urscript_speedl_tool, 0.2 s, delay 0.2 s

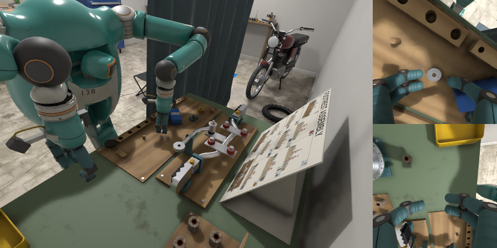R -202 353 300, 0 100 1, -80 -1 60, 34, tips 0 -26 130, 12 25 131, -12 25 130. L -46 485 655, 0 100 0, 9 0 100, 40, tips 0 29 130, 12 -28 130, -12 -28 131. Base. Camera 1346, 5 57 82, 100 -9 0

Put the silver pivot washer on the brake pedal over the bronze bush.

speedl(in_tool([0.000, 0.000, 0.000, 0.00, 0.00, 0.00]), a=5) # right
rq_move(186) # right
set_thumb([0.000, 0.000, 0.000]) # right
set_index([0.000, 0.000, 0.000]) # right
set_middle([0.000, 0.000, 0.000]) # right
speedl(in_tool([0.001, 0.003, 0.001, 0.00, 0.00, 0.00]), a=5) # left
rq_move(173) # left
set_thumb([0.000, 0.000, 0.000]) # left
set_index([0.000, 0.000, 0.000]) # left
set_middle([0.000, 0.000, 0.000]) # left
set_base([0.000, 0.000, 0.00])
